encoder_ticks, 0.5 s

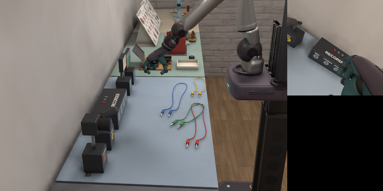R joints -7 11 2 121 -11 11 21, 500 81 241, 0 8 -100, 100 -1 0, 30, tips 16 15 110, 16 76 108, 6 44 74, -10 40 66, -21 39 60. Torso joints 803. Base. Camera 358 1635 864, 12 -90 -42, -99 -11 -4
1966,2178,2066,3420,1924,2174,2284,30,16,15,110,16,76,108,6,44,74,-10,40,66,-21,39,60,803,0,0,2048

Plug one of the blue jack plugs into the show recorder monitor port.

2415,2398,2374,3549,1910,1871,2144,6,17,32,103,19,56,102,6,44,72,-10,40,64,-21,39,58,803,0,0,2048
